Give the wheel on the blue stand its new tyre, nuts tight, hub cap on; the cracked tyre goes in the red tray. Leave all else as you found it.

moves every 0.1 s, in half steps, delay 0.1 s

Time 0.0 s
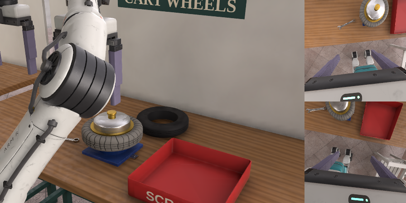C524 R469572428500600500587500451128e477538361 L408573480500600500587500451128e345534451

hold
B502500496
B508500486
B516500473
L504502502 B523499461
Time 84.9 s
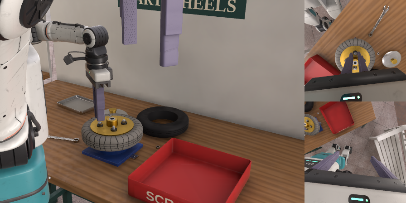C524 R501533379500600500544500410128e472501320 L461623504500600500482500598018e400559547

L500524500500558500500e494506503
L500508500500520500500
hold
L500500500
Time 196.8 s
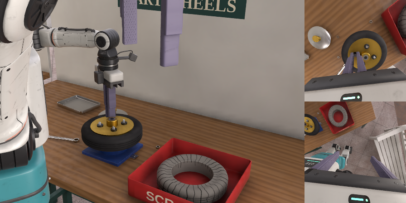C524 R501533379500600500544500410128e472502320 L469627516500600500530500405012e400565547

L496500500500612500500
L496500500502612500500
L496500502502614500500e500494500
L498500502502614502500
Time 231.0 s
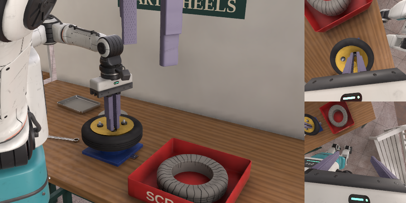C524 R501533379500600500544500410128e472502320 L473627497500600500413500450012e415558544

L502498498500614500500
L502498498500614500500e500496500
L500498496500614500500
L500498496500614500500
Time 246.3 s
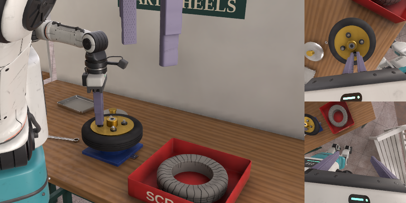C524 R501533379500600500544500410128e472502320 L461626505500600500480500402012e399556547

L502504500500610500500
L502504500500608500500
L502504500500608500500
L502504500500610500500e502500500
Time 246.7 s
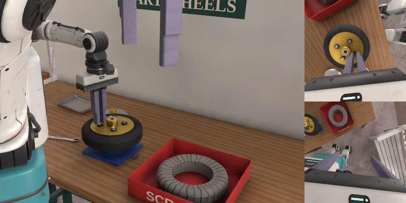C524 R501533379500600500544500410128e472502320 L461626505500600500415500448012e399557547

L502504498500610500500
L502504498500610500500
L500504498500610500500
L500504498500608500500e500500500
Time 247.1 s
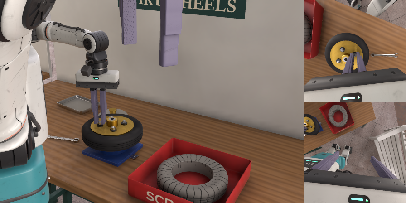C524 R501533379500600500544500410128e472502320 L461626505500600500404500528012e400557547

L500504498500608500500
L500504498500610500500
L500504500498610500500e496500500
L500504500498610500500
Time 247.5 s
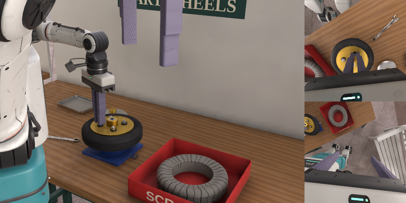C524 R501533379500600500544500410128e472502320 L461626505500600500456500590012e399557547

L500504500500602500510
L500504500500564500506
hold
hold
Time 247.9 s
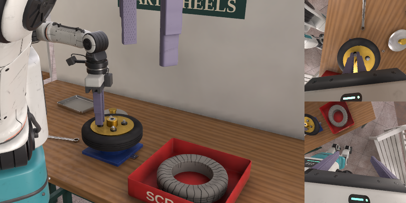C524 R501533379500600500544500410128e472502320 L461626505500600500513500599012e399558547

hold
hold
L500496500500494500500
L500482500500458500500
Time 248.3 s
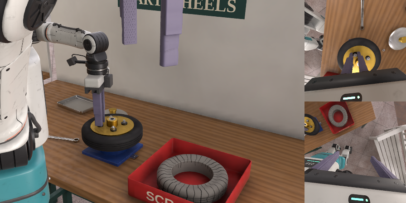C524 R501533379500600500544500410128e472502320 L461626505500600500513500599018e399558547

L500470500500418500500e502482498
L500478500500396500500e502482498
L500492500500388500500
L500500500500384500500
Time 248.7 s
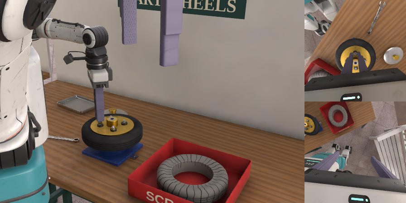C524 R501533379500600500544500410128e472502320 L461622505500600500451500587018e399555547

L500502500500384500500
L500500500500384500500e498492500
L500500500500384500500
L500500500500384500500
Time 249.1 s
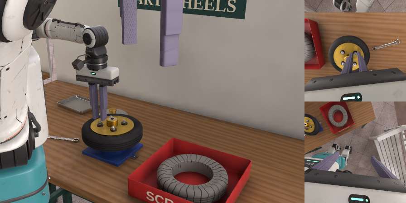C524 R501533379500600500544500410128e472502320 L461622505500600500401500517018e399554547

L500500500500384500500
L500500500500382500500
L498500500500382500500e500490498
L498500500500384500500
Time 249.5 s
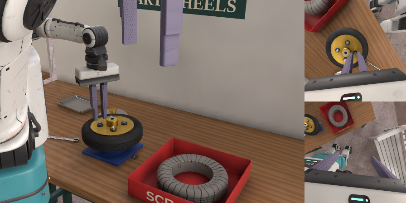C524 R501533379500600500544500410128e472502320 L461622505500600500425500434018e399554547

L500500500500384500500
L500500500500384500500
L500500500500384500500
L500500500500384500500e500494500
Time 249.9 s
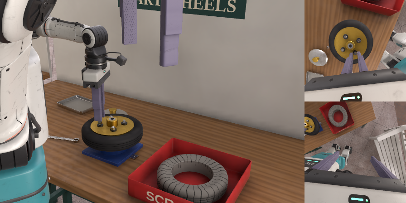C524 R501533379500600500544500410128e472502320 L461622505500600500505500400018e399554547

L500500500500384500500
L500500500500384500500
L500500500498384500500e496498500
L500500500500382500500
